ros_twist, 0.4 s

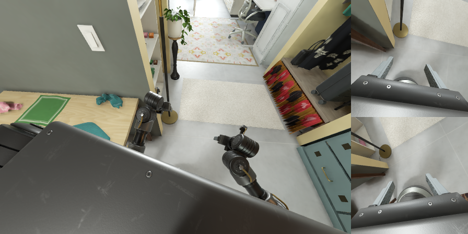R 432 -153 843, 39 15 -91, 4 -99 -15, 83. L 511 244 864, 43 0 -90, 17 -98 8, 83. Base. Head 20 58. Camera 114 22 1487, 50 18 -85, 34 -94 0

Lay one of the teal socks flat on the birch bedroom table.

right_twist: {linear: {x: 0.000, y: 0.000, z: 0.000}, angular: {x: 0.00, y: 0.00, z: 0.00}}
right_gripper: {position: 0.083}
left_twist: {linear: {x: 0.000, y: 0.000, z: 0.000}, angular: {x: 0.00, y: 0.00, z: 0.00}}
left_gripper: {position: 0.083}
cmd_vel: {linear: {x: 0.163, y: 0.020}, angular: {z: 0.619}}
head: {pan: 0.00, tilt: 0.00}
